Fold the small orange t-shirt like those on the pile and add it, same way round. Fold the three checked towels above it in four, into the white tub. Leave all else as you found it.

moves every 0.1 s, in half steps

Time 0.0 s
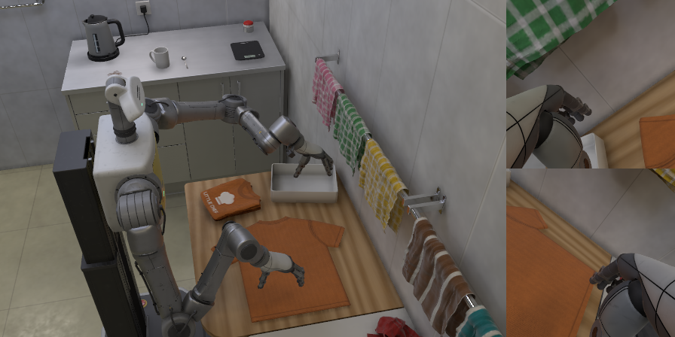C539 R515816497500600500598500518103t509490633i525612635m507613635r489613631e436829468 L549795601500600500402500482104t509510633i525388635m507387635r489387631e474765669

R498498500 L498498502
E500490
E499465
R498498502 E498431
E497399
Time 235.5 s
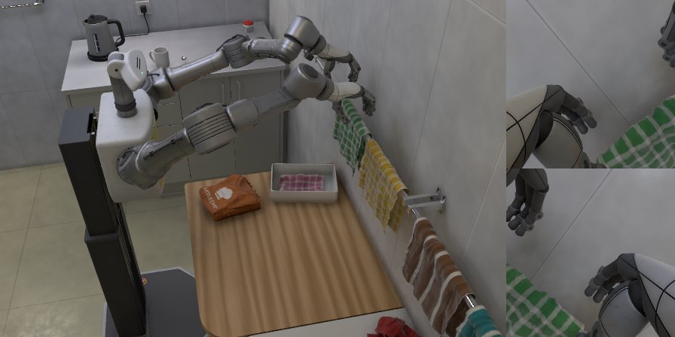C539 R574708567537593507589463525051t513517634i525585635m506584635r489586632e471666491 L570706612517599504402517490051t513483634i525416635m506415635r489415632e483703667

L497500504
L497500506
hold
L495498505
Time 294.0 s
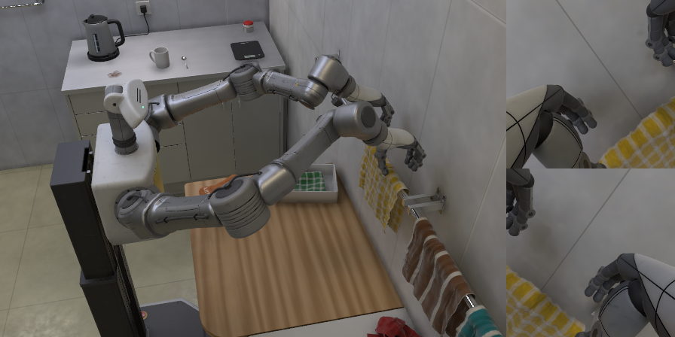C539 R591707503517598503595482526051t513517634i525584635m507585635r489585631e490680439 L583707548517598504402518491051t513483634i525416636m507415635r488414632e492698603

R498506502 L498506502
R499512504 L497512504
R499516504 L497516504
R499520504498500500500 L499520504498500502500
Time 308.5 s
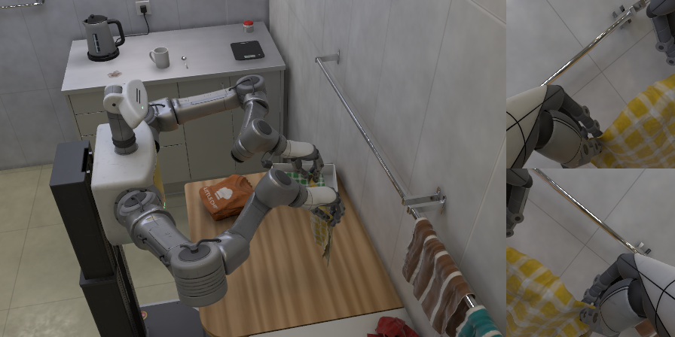C539 R548749498528596506592472526000t518546633i525560635m506558635r489551629e470697409 L540750542528596505405528491000t518454633i528441636m505443635r488444629e494722625

R480556500497500504500t502523489 L480554500499500506500t502477489
R480554500499500506500t502523489 L482554501499500506500t502477489e502532502
R480556500499500506500t502523489 L482554501499500506500t502477489e501530504
R480554500499500506500t502523489 L480554500499500506500t502477489e502534502
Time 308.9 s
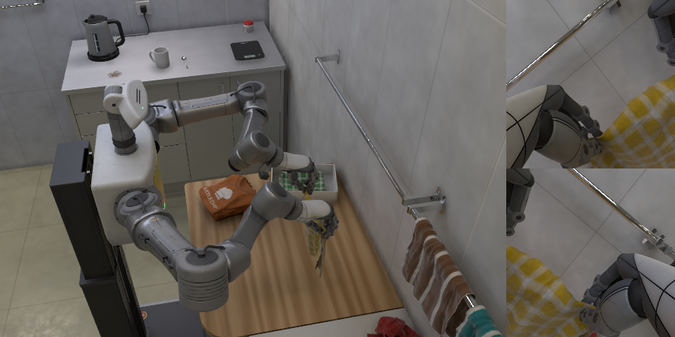C539 R545760497525597505593475526000t518546633i525560635m506558635r489551629e471700409 L537760542525597504404525491000t518454633i528441636m505443635r488444629e494728626

R480554500499500506500t502523489 L478554500499500504500t502477489e502536500
R480550498t502523489 L480552498499500504500t502477489e500532498
R482546499499500504500t502523489 L482546499499500504500t502477489
R484536499499500504500t502523489 L484536499499500504500t502477489
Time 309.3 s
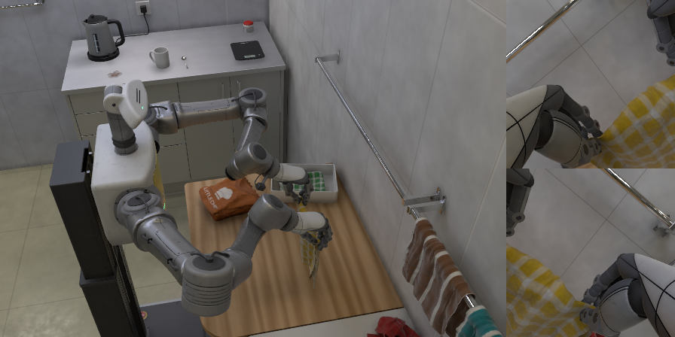C539 R541772497521598504594479526000t518546633i525560635m506558635r489551629e473704408 L533772541521598504403522491000t518454633i528441636m505443635r488444629e495735626

R488524500t502523489 L487526502t502477489
R492512500500500502500t502523489 L491514502500500502500t502477489
Rt502523489 Lt502477489
Rt502523489 Lt502477489
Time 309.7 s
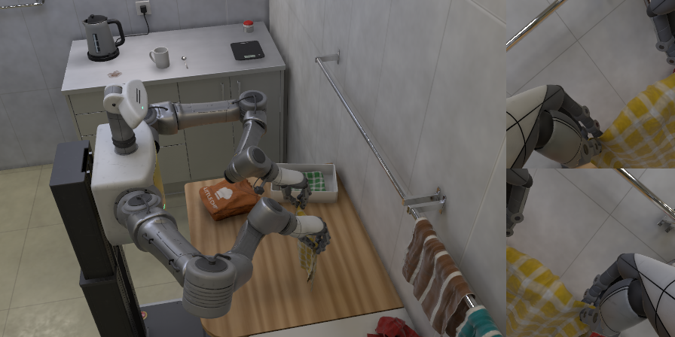C539 R540775497520598504594480526000t518546633i525560635m506558635r489551629e474705408 L532775541520598504403520491000t518454633i528441636m505443635r488444629e494738626

R498498502t502523489 Lt502477489
Rt502523489 Lt502477489
Rt502523489 Lt502477489
Rt502523489 Lt502477489
R498498502t502523489 Lt502477489
Rt502523489 Lt502477489
Rt502523489 Lt502477489
R498498502t502523489 Lt502477489
Rt502523489 Lt502477489
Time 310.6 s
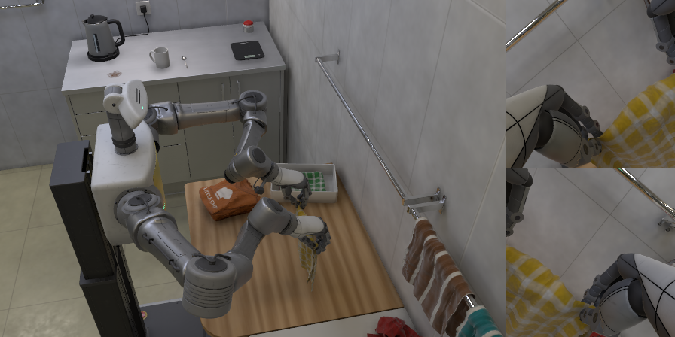C539 R540775497520598504594480526000t518546633i525560635m506558635r489551629e474705408 L532775541520598504403520491000t518454633i528441636m505443635r488444629e494738626

Rt502523489 Lt502477489 B500501500
Rt502523489 Lt502477489 B500509500
Rt502523489 Lt502477489 B500522500
Rt502523489 Lt502477489 B500537499
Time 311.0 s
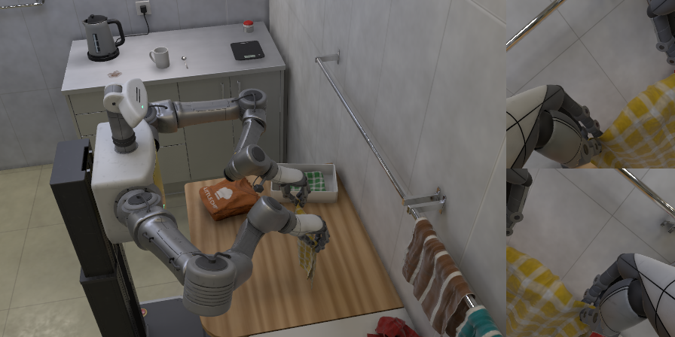C539 R540775499520598505595480526000t518546633i525560635m506558635r489551629e473705412 L532775543520598504403520491000t518454633i528441636m505443635r488444629e494738630

Rt502523489 Lt502477489 B500549500
Rt502523489 Lt502477489 B500557500
Rt502523489 Lt502477489 B500561500
Rt502523489 Lt502477489 B500561500
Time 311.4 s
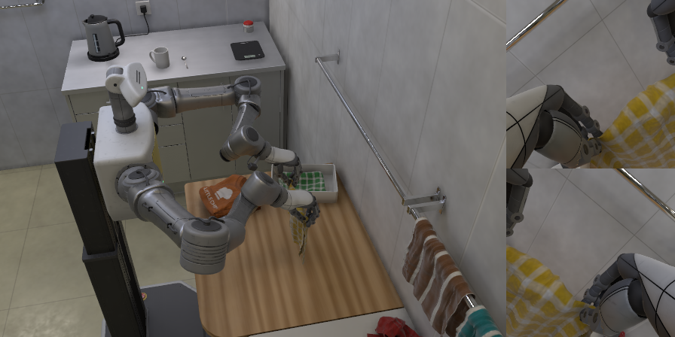C539 R535775523520598504594480526000t518546633i525560635m506558635r489551629e469705434 L527775568520598503403520491000t518454633i528441636m505443635r488444629e489738652

Rt502523489 Lt502477489 B500556500
Rt502523489 Lt502477489 B500548500
Rt502523489 Lt502477489 B500536500
Rt502523489 Lt502477489 B500522500
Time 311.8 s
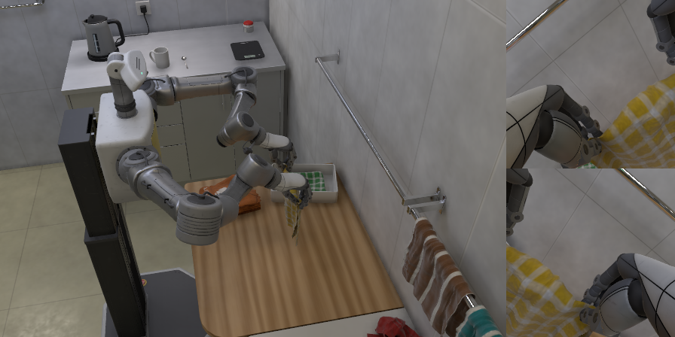C539 R531775545520598504594480526000t518546633i525560635m506558635r489551629e465705454 L523775589520598503403520491000t518454633i528441636m505443635r488444629e486738672

Rt502523489 Lt502477489
Rt502523489 Lt502477489
Rt502523489 Lt502477489
Rt502523489 Lt502477489
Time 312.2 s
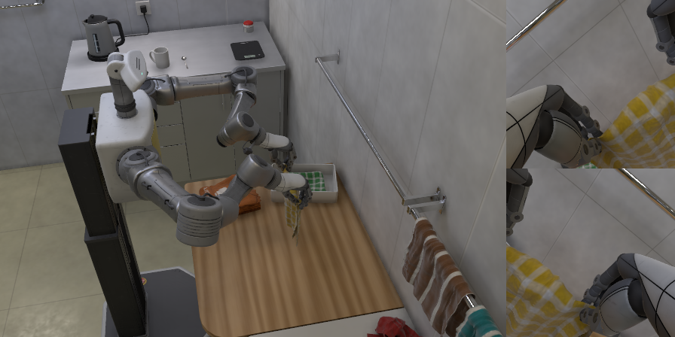C539 R531775543520598504595480526000t518546633i525560635m506558635r489551629e465705456 L523775588520598504402520491000t518454633i528441636m505443635r488444629e486738674

Rt502523489 Lt502477489
Rt502523489 Lt502477489
Rt502523489 Lt502477489
Rt502523489 Lt502477489
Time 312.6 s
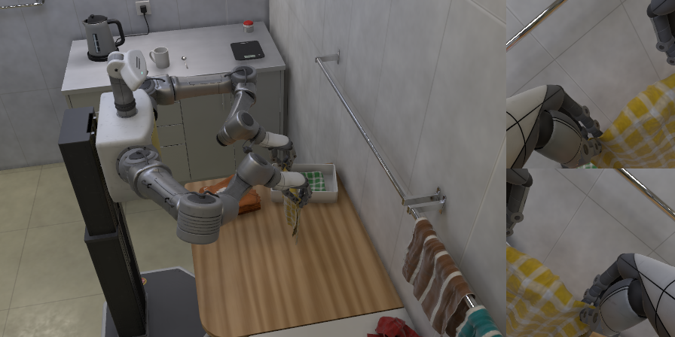C539 R531775545520598504594480526000t518546633i525560635m506558635r489551629e465705456 L523775589520598504403520491000t518454633i528441636m505443635r488444629e486738674

Rt502523489 Lt502477489
Rt502523489 Lt502477489
Rt502523489 Lt502477489
R495500503t502523489 L495502503t502477489
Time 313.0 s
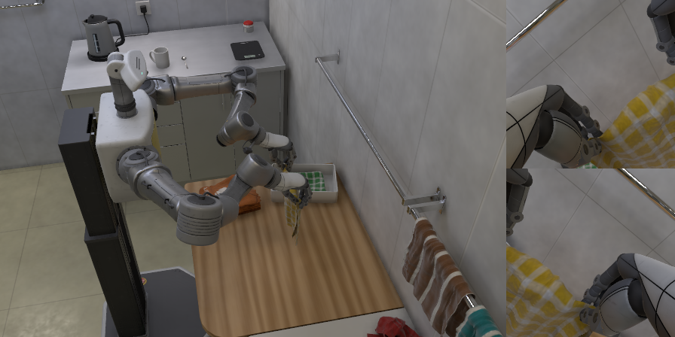C539 R531775544520598504595480526000t518546633i525560635m506558635r489551629e465705456 L523775589520598504403520491000t518454633i528441636m505443635r488444629e486738674

R491508502500500502500t502523489 L492508501500500502500t502477489
R486520499t502523489 L486518499t502477489
R480530496499500504500t502523489e506504503 L480528496499500504500t502477489
R476538496499500506500t502523489e508488510 L474538495499500506500t502477489
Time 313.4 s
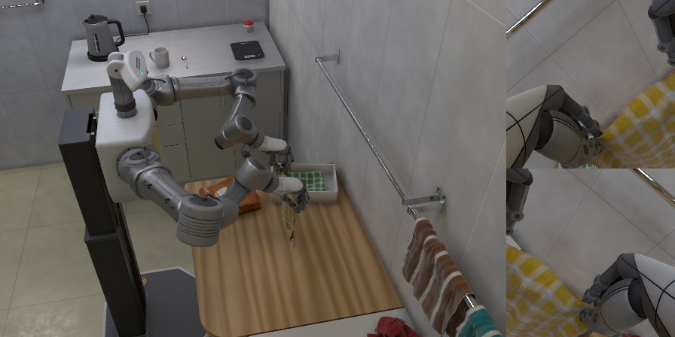C539 R529779544518598504595482526000t518546633i525560635m506558635r489551629e465706456 L521779588518598503402519491000t518454633i528441636m505443635r488444629e486740673

R472544497499500506500t502523489e513474519 L471548495499500508500t502477489
R468548496497498508500t502523489e516476521 L470552496499500508500t502477489
R468550496497498508500t502523489e517486517 L468552496499500508500t502477489
R470548496499500508500t502523489e518496513 L471548495499500508500t502477489
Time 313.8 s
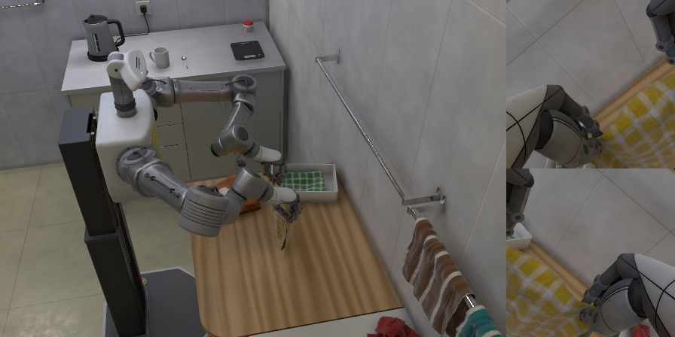C539 R523789543513599502595487527000t518547633i525560635m506558635r489551629e468702459 L515790587513599503401513490000t518454633i528441636m505443635r488444629e485747672

R472546495499500508500t502522489e517504509 L472544495497500506500t502477489
R476536496499500506500t502522489e515508509 L476536496499500506500t502477489
R482526499t502523489 L482526499t502477489
R488516500500500502500t502523489 L488516500500500502500t502477489
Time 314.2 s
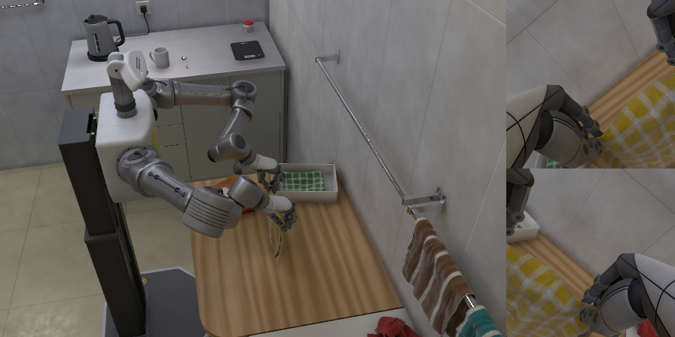C539 R518798541509600502596490526000t518546633i525560635m506558635r489551629e470704460 L510798586509600502401509490000t518454633i528441636m505443635r488444629e484753671

Rt502523489 Lt502477489
Rt502522489 Lt502477489
Rt502522489 Lt502477489
Rt502523489 Lt502477489
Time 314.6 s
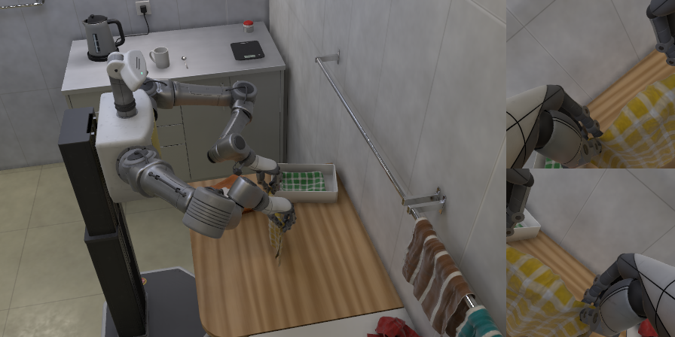C539 R518799541509600502596491526000t518546633i524560635m506558635r489551629e470704460 L510799586509600502401509490000t518454633i528441636m505443635r488444629e484754671

R496498501t502523489 Lt502477489
Rt502523489 Lt502477489
Rt502523489 L500498502t502477489
Rt502523489 Lt502477489
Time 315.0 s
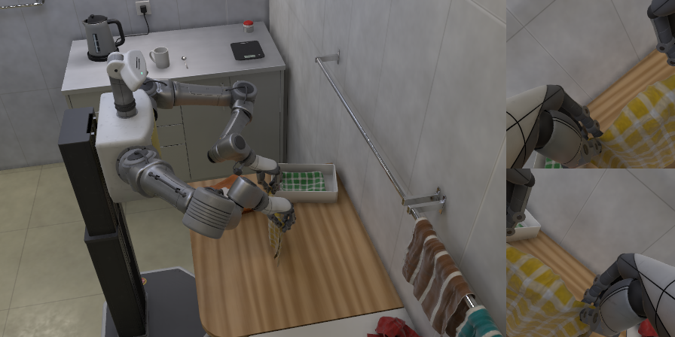C539 R518799541509600502596491526000t518546633i524560635m506558635r489551629e470704460 L510799586509600502401509490000t518454633i528441636m505443635r488444629e484754671

Rt502523489 Lt502477489
Rt502523489 Lt502477489
Rt502523489 Lt502477489
Rt502523489 Lt502477489
Rt502523489 Lt502477489
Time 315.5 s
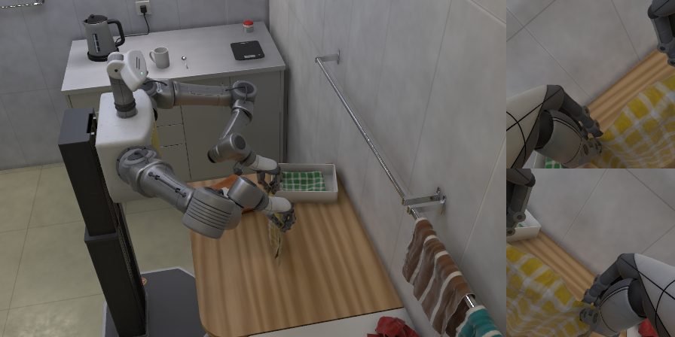C539 R518799541509600502596491526000t518546633i524560635m506558635r489551629e470704460 L510799586509600502401509490000t518454633i528441636m505443635r488444629e484754672

R498502502t502523489 L498502502t502477489
R500508502500500502500t502523489 L498510502500500502500t502477489
R502516502t502523489e512516502 L500518502t502477489
R504524503497500504500t502523489e516524503 L502524502500500502500t502477489
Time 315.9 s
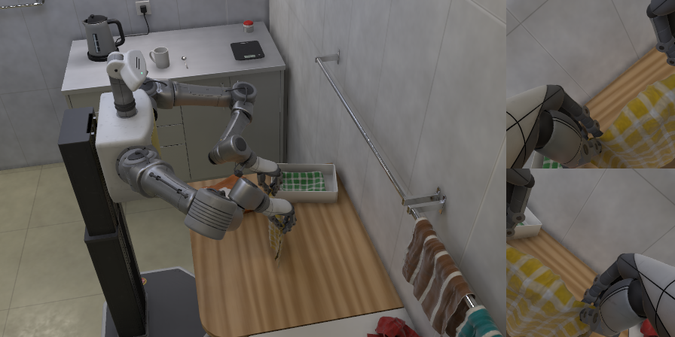C539 R518801542508600502596492527000t518546633i524560635m506558635r489551629e471706461 L510801586508600502401508490000t518454633i528441636m505443635r488444629e484755672

R506528501497500504500t502523489e517528505 L504526503499502504500t502477489
R508526501499500504500t502522489e514528503 L506528503497502506500t502477489
R511522504499500504500t502523489e517520507 L511524504497500506500t502477489
R517518505499500506500t502523489 L517518505499500506500t502477489
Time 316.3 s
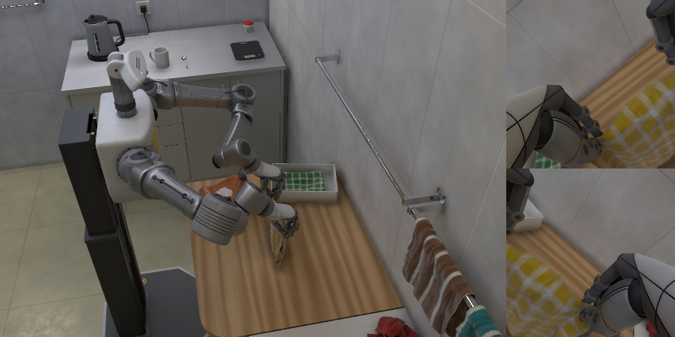C539 R521807542504600500596496527000t518546633i524560635m506558635r489551629e474711461 L513807586504600501400504491000t518454633i528441636m505443635r488444629e483758673

R525514507499500506500t502523489 L525514507499500506500t502477489
R531512508499500506500t502522489 L531512510499500506500t502477489
R535510509499500508500t502522489e521510516 L533512510499500506500t502477489
R535510509499500508500t502523489 L535510509497500508500t502477489
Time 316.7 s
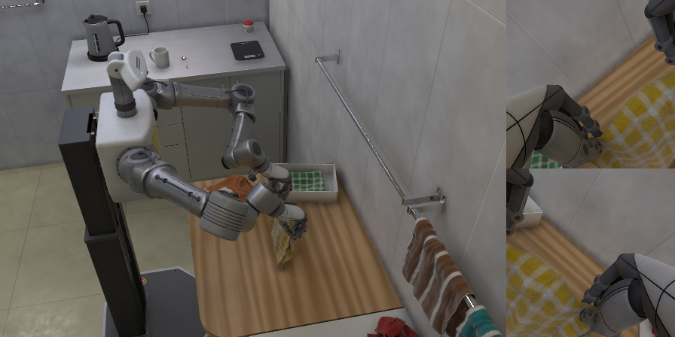C539 R528810543498600499596502527000t518546633i524560635m506558635r489551629e479711465 L519811587499600500400499491000t518454633i528441636m505443635r488444629e482758674

R533512508499500506500t502523489 L535512509497500508500t502477489e499498504
R533512508499500506500t502522489 L533512508499500506500t502477489e502494498
R529514507499500506500t502522489 L529516507499500506500t502477489
R525518507499500506500t502522489 L525518507497500506500t502477489
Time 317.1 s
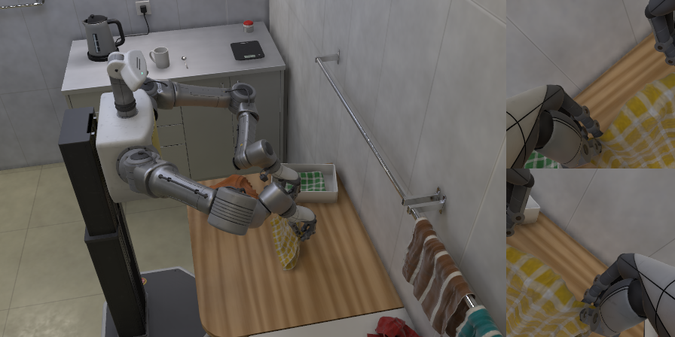C539 R534813544494600499596506527000t518546632i524560635m506558635r489551629e483712469 L526813588494600499401494491000t518454633i528441636m505443635r488444629e483758674

R524520504497500504500t502523489 L523520506497500506500t502477489
R523522506497500504500t502523489 L523522506499500504500t502477489
R523522506499500506500t502522489 L523522506499500504500t502477489
R523524506499500506500t502522489 L523524506499500506500t502477489
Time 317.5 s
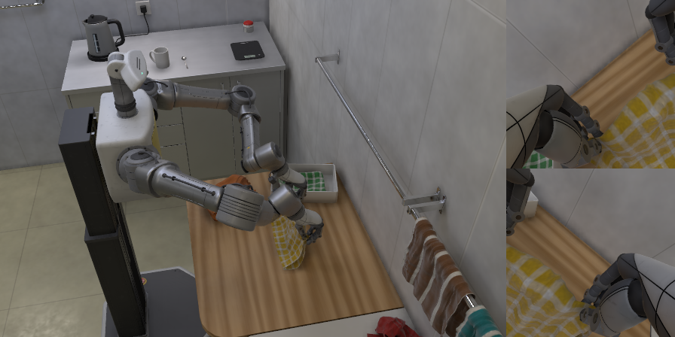C539 R540819545489599498596511527000t518546632i524560635m506558635r489551629e488714474 L532819590489599498401489491000t518454633i528441636m505443635r488444629e482760673

R521524506499500506500t502522489 L523524506497500506500t502477489
R521526506499500506500t502523490 L521526506497500504500t502477489
R521524506499500504500t502523490 L519526506499500504500t502477489
R521524506499500504500t502522490 L519526506499500506500t502477489
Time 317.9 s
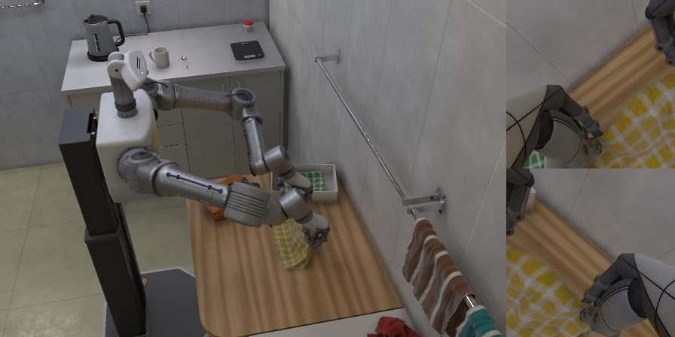C539 R544824546485599497595515527000t518547633i524560635m506558635r489551629e492716479 L536824590485599497402485491000t518454633i528441636m505443635r488444629e482762672

R522524504499500506500t502522489 L521526506499500506500t502477489
R519526506499500506500t502522489e520522524 L521526506499500506500t502477489e503504484
R519526506497500506500t502522489e520526524 L519526506499500506500t502477489
R519526506497500506500t502522489e521522528 L519524506497500504500t502477489
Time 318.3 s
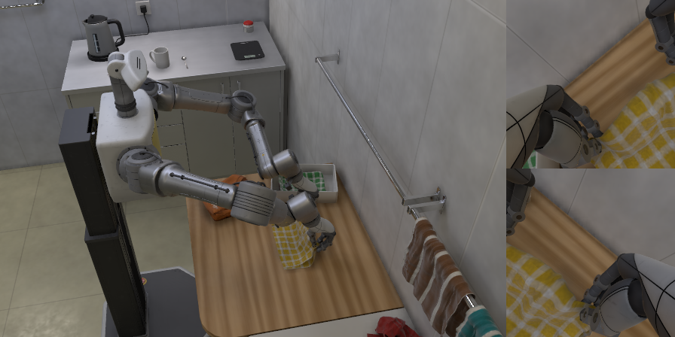C539 R549831547480598496594521526000t518547633i524560635m506558635r489551629e496720483 L541831591480598497403479492000t518454633i528441636m505443635r488444629e482763669

R521524506499500504500t502522489e522516535 L519526506497498506500t502477489
R519526506499500504500t502522490e522514537 L519526508499500506500t502477489
R519526506499500506500t502522490e522518537 L519526506499500506500t502477489
R519524506499500506500t502522490e519524530 L519526506499500504500t502477489
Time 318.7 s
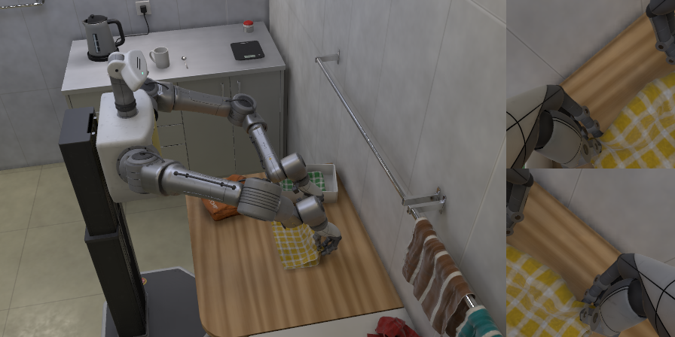C539 R554837548475597495593525526000t518547633i524560635m506558635r489551629e500722490 L546837592475597495404475491000t518454633i528441636m505443635r488444629e482765666

R519526506499500506500t502522489e517526530 L521526506499500506500t502477489
R522524504497500506500t502522489e518526534 L521524506499500508500t502477489
R522522504497500508500t502522490e519520540 L522520504497500508500t502477489
R519518506499500508500t502522490e517518538 L519516506499500508500t502477489
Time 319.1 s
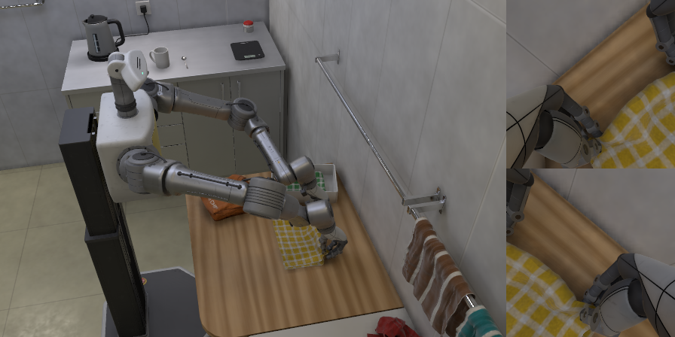C539 R559842548470595494592531526000t518547633i524560635m506558635r489551629e503726496 L550842593469595494405469492000t518454633i528441636m505443635r488444629e483767661

R513514506499500508500t502522490e513522529 L513514505499500506500t502477489
R507508505t502522490e509518520 L509508504499500504500t502477489
R502502502498500502500t502522489e506514513 Lt502477489
R500498502t502522489e503510507 Lt502477489
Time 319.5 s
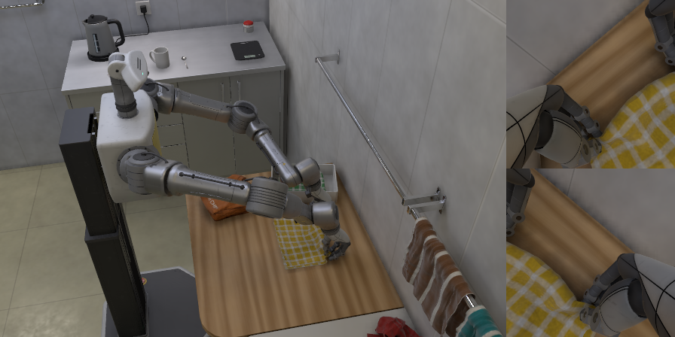C539 R561844549466594493590534526000t518547633i524560635m506558635r489551629e504729499 L552844593466594494406466492000t518454633i528442636m505443635r488444629e483767657

Rt502522489 Lt502477489
Rt502522490 Lt502477489
Rt502522490 Lt502477489
Rt502522490 Lt502477489
Rt502520491i498485494m500494497r500502501 L500496502t502479491i495513494m501507497r500498501
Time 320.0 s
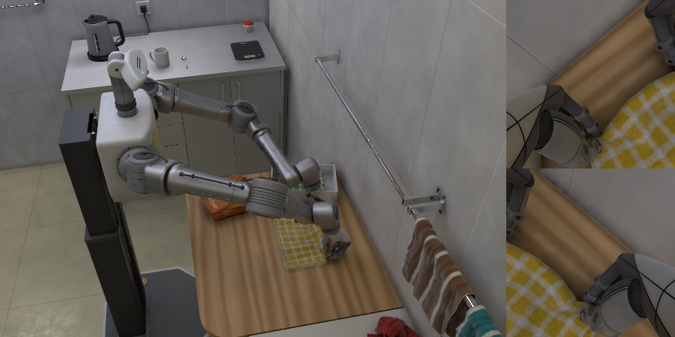C539 R561844549467594493590534526000t518547633i524560635m506558635r489551629e504730499 L552844593466594494406466492000t518454633i528442636m505443635r488444629e483767657

R498494500500502500500t499504497i500498498m501505500r500511502 L502494502500498500500t499496497i497500498m501495500r500489502
R500492500t496480501i500516500m501520501r500523503 L504492503t496519501i499484500m501480500r500479502
R502490500t495469502i500526500m501525501r500526501 L504490503t495531501i499480500m500476500r500476501
R502490502500500498500t495469502i500524500m500520500r500524500 L502490502500500498500t495531502i499479501m500482500
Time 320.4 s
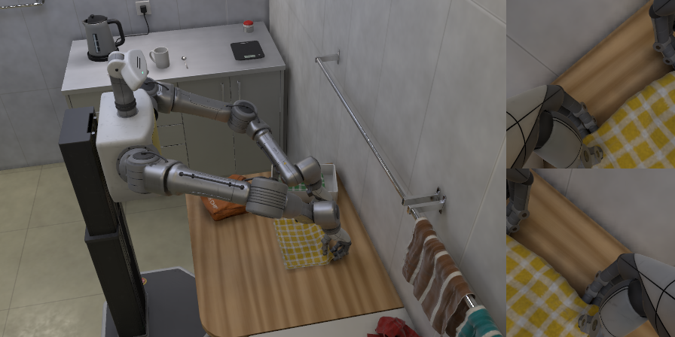C539 R561843549466594494591534525027t515531634i525574636m507575636r489573632e504729499 L553843594466594494406466491026t515469634i526428635m507426635r488425632e483766656

R504490503t497484501m500511500 L502490502t497516500i499485500m500488500r500489500
R504490503501500496500t499495500 L504492503501500496500t499505500i499492500
R504490503m500502500 L504490503
R502490502501500496500 L502490502499500496500
